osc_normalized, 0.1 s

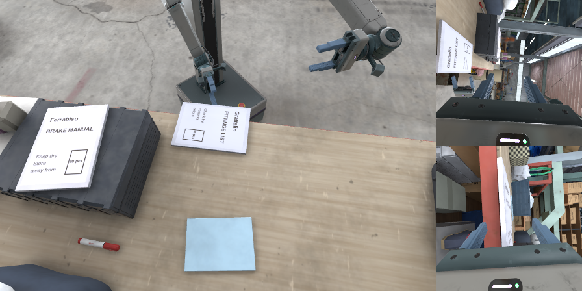R 342 -252 711, 93 -35 -6, 5 -2 100, 90. L 603 -43 973, -36 -93 0, 0 0 100, 60. Camera 868 -562 1433, -40 23 -89, 58 81 -5

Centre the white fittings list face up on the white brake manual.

[0.068, -0.032, -0.010, 0.000, 0.000, 0.000, -0.64, 0.000, 0.000, 0.000, 0.000, 0.000, 0.000, -0.08]
